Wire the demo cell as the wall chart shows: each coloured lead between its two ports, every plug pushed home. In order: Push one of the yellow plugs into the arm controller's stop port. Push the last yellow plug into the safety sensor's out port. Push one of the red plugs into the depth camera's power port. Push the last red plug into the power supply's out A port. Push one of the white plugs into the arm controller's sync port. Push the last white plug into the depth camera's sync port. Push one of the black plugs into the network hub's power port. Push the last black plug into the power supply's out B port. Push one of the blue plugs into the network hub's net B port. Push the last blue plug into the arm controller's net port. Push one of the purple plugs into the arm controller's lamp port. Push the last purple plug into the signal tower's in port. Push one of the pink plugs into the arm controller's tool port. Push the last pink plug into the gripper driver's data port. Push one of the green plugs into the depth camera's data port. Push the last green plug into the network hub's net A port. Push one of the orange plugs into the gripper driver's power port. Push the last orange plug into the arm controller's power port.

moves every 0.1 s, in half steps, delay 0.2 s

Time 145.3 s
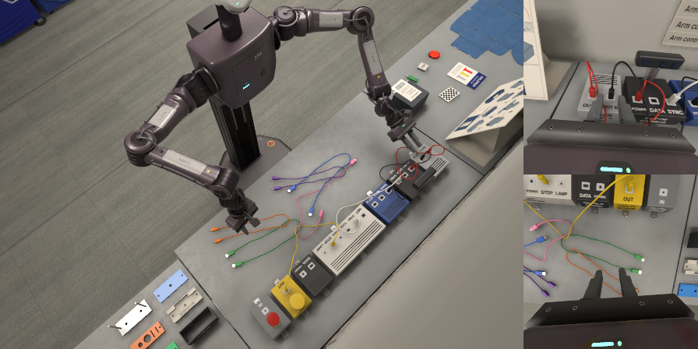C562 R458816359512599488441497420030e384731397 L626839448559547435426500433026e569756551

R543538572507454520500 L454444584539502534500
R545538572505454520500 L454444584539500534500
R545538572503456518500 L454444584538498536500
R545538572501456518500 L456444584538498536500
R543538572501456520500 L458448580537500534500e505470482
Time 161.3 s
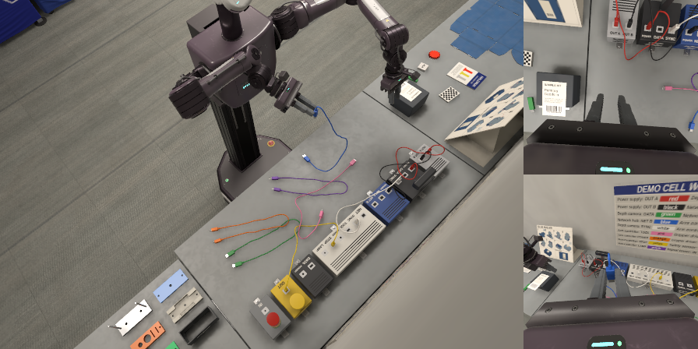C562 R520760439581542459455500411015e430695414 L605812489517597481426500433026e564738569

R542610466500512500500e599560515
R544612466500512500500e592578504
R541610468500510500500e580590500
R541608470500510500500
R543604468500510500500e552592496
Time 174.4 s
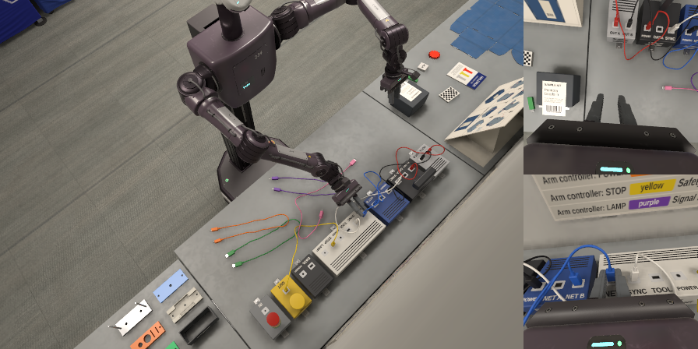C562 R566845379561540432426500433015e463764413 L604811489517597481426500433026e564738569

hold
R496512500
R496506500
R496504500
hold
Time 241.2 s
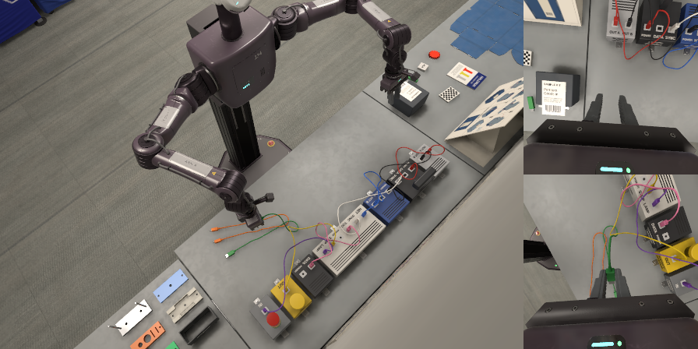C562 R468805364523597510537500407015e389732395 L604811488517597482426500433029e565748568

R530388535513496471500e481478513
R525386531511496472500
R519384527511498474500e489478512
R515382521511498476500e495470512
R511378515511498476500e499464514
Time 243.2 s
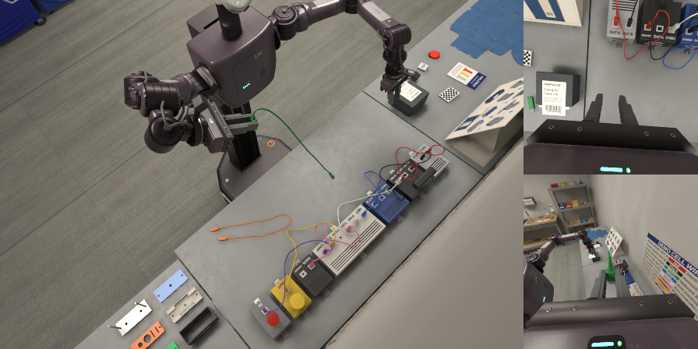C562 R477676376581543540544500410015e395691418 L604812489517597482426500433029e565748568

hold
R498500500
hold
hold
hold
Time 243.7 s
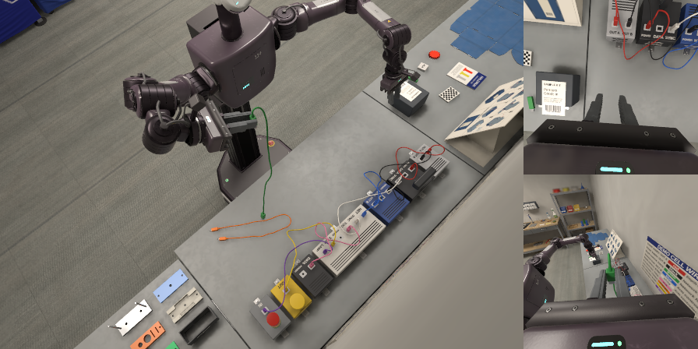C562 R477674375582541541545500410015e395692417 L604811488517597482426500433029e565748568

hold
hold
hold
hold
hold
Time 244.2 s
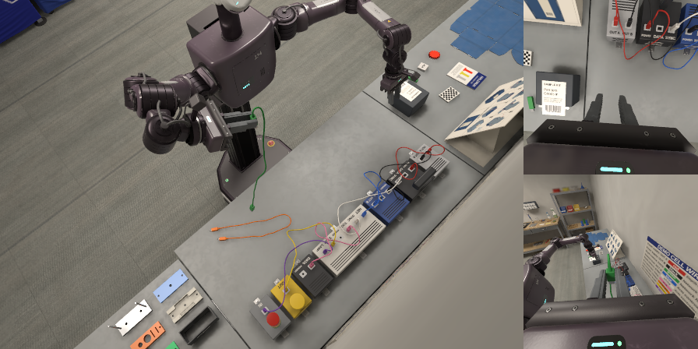C562 R477674375582541541545500410015e395692417 L604811488517597482426500433029e565748568

hold
hold
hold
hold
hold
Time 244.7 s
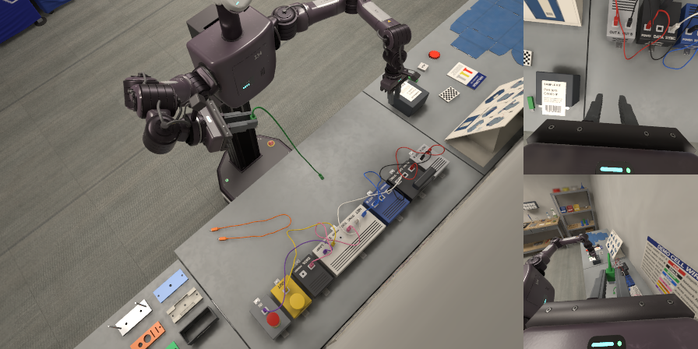C562 R477674375582541541545500410015e395692417 L604812488517597482426500433029e565748568

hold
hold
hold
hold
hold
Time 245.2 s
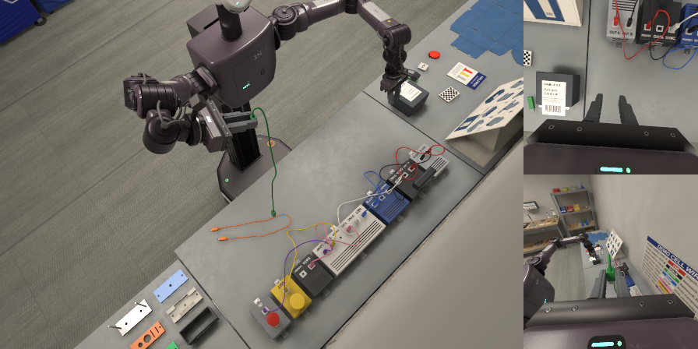C562 R477674375582541541545500410015e395692417 L604812488517597482426500433029e565748568

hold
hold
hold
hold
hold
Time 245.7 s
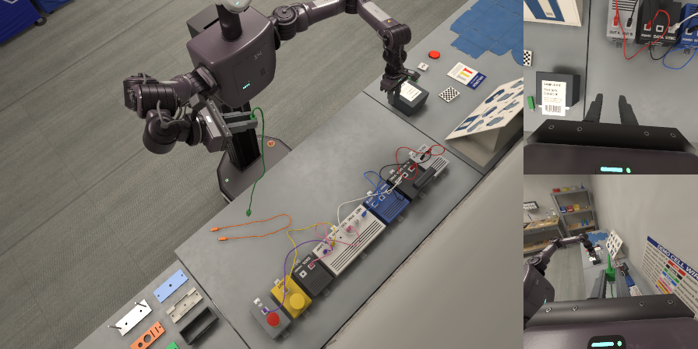C562 R477674375582541541545500410015e395692417 L604811488517597482426500433029e565748568

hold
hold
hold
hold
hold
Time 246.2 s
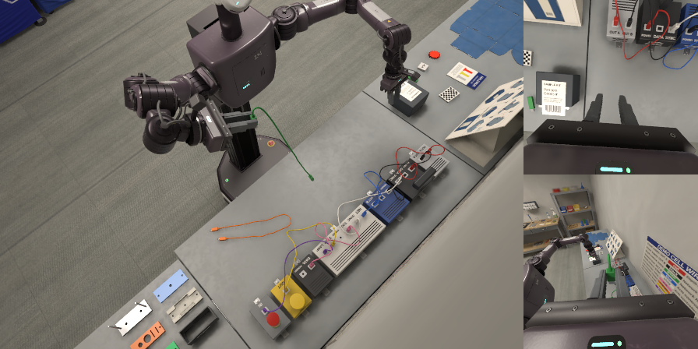C562 R477674375582541541545500410015e395692417 L604811488517597482426500433029e565748568

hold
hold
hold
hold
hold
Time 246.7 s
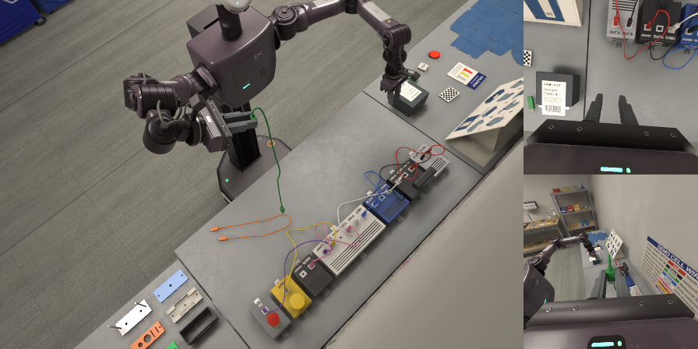C562 R477674375582541541545500410015e395692417 L604811488517597482426500433029e565748568

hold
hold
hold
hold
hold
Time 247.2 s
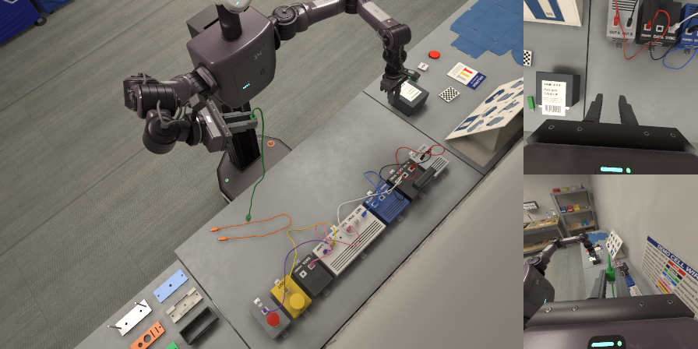C562 R477674375582541541545500410015e395692417 L604811488517597482426500433029e565748568

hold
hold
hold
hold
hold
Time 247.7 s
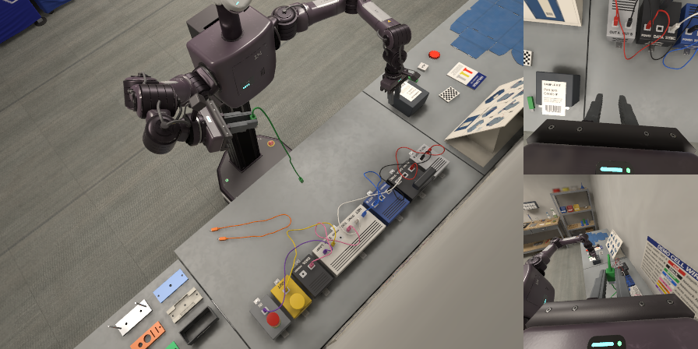C562 R477674375582541541545500410015e395692417 L604811488517597482426500433029e565748568

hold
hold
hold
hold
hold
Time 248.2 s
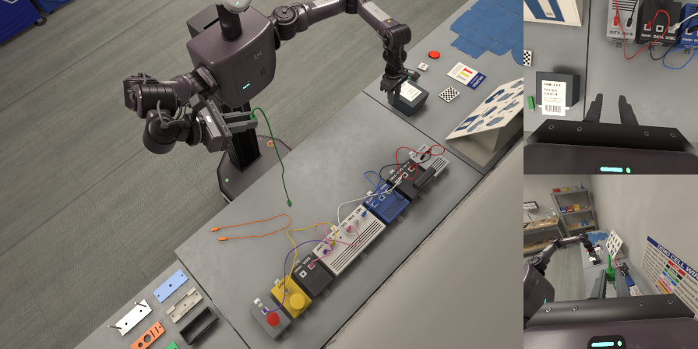C562 R477674375582541541545500410015e395692417 L604811488517597482426500433029e565748568

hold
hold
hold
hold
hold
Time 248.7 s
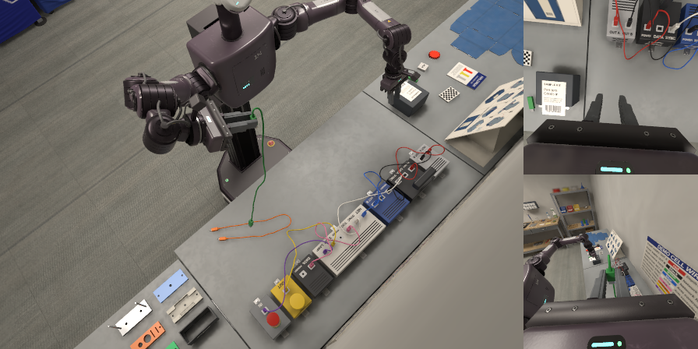C562 R477674375582541541545500410015e395692417 L604811488517597482426500433029e565748568

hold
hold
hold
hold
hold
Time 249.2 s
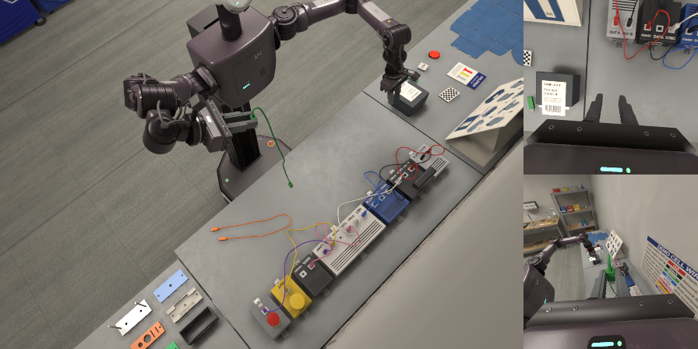C562 R477674375582541541545500410015e395692417 L604811488517597482426500433029e565748568

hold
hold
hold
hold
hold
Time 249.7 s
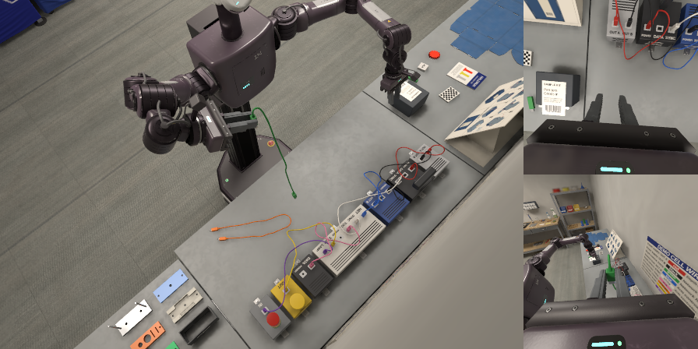C562 R477674375582541541545500410015e395692417 L604811488517597482426500433029e565748568

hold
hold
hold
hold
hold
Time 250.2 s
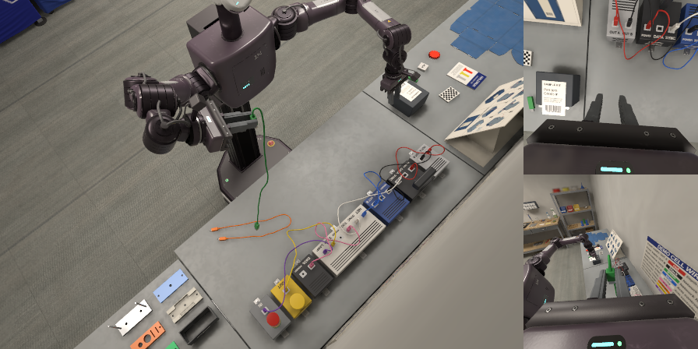C562 R477674375582541541545500410015e395692417 L604811488517597482426500433029e565748568

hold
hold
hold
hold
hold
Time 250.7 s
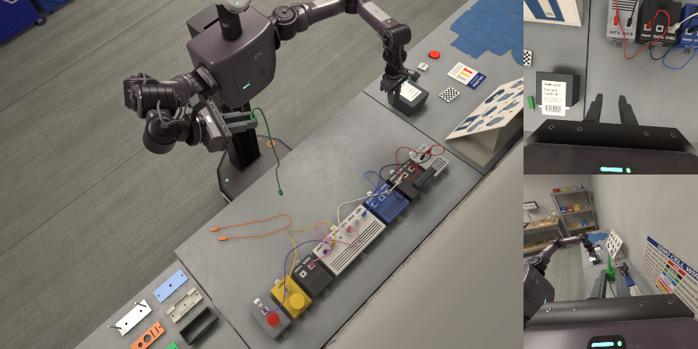C562 R477674375582541541545500410015e395692417 L604811488517597482426500433029e565748568

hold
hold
B500503500
B500512500
B500524500
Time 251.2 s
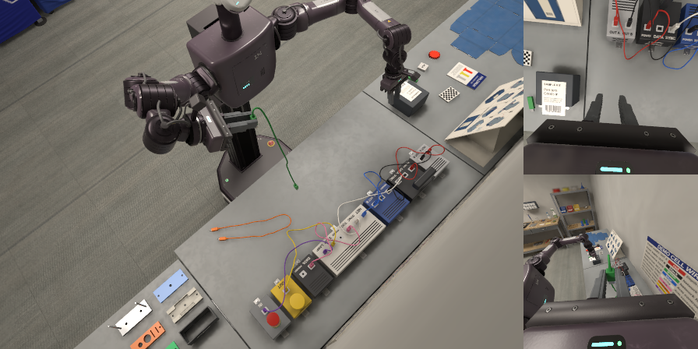C562 R477674375582541541545500410015e395692417 L604811489517597482426500433029e565748568

B500536500
B500546501
B501552501
B501554500
B500552500
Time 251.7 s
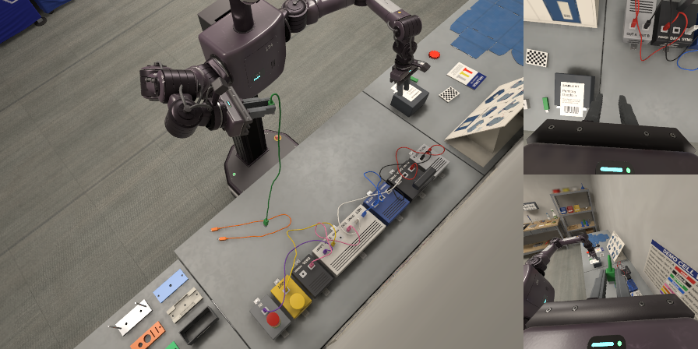C562 R491674387582541541545500411015e406691427 L618811501517597482426500433029e576748579

B500547500
B501539500
B500530500
B500518500
hold
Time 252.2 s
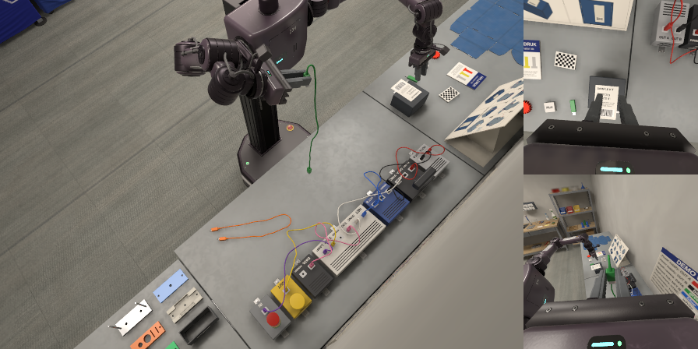C562 R511674405582541541545500411015e426692445 L637812518517597482426500433029e596748597

hold
hold
hold
hold
hold
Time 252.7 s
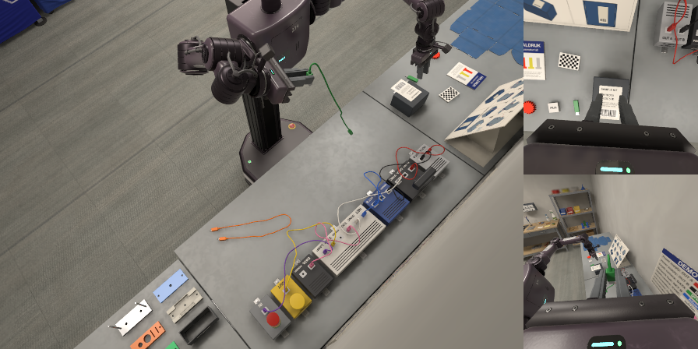C562 R511675405582540541545500410015e430692448 L638811519517597482426501433029e599748599

hold
hold
hold
hold
hold
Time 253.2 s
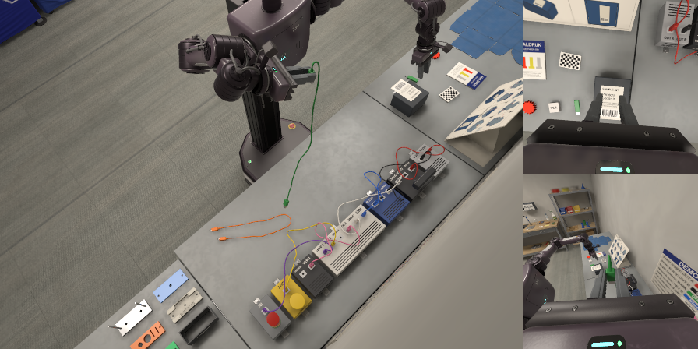C562 R513674407582541541545500411015e430692448 L639812520517597482426500433029e599748600

hold
hold
hold
hold
R503504514500504500500
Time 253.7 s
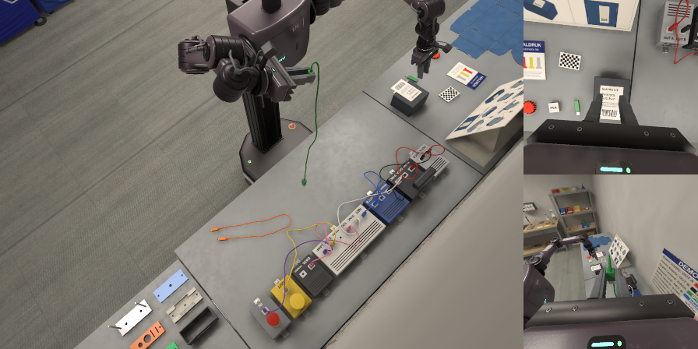C562 R512674407582541541545500411015e430692448 L639812520517597482426500433029e599748600

R509510528500510500500
R514516545500514500500
R518520555500516500500
R517522559500518502500e454572460
R523526571500524500500e451574468
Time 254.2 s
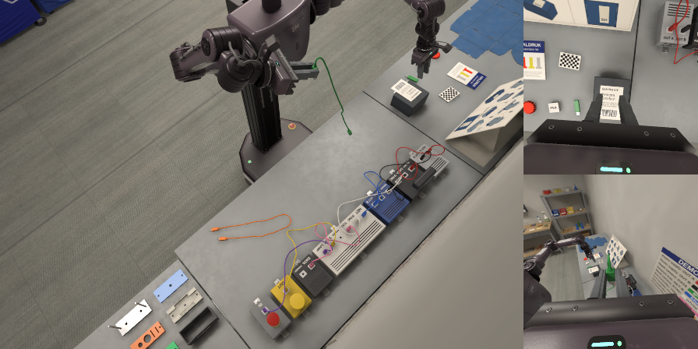C562 R516677414585541534537500407015e424696446 L639811520517597482426500433029e599748600

R530528587500530498500e457568476
R532528594500532498500e468548489
R534530598500530498500e482522497
R536534596500530500500e494502502
R536536594500530500500e508482506
